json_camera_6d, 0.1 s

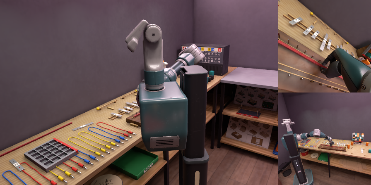R 114 82 1580, 8 94 32, -72 -17 67, 0, tips 15 36 124, 16 56 126, 7 45 64, -10 43 57, -22 42 51. Base. Camera 670, -6 -94 -34
{"arm": {"position": [0.114, 0.082, 1.580], "rotation": [-0.690, 0.285, -0.665, -0.719, -0.174, 0.672], "gripper": 0.000, "thumb": [0.015, 0.036, 0.124], "index": [0.016, 0.056, 0.126], "middle": [0.007, 0.045, 0.064], "ring": [-0.010, 0.043, 0.057], "little": [-0.022, 0.042, 0.051]}, "base": [0.000, 0.000, 0.000]}

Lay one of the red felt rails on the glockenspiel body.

{"arm": {"position": [0.114, 0.083, 1.581], "rotation": [-0.690, 0.284, -0.666, -0.720, -0.172, 0.673], "gripper": 0.002, "thumb": [0.015, 0.035, 0.124], "index": [0.016, 0.058, 0.126], "middle": [0.007, 0.045, 0.065], "ring": [-0.010, 0.043, 0.057], "little": [-0.022, 0.042, 0.051]}, "base": [0.000, 0.000, 0.000]}
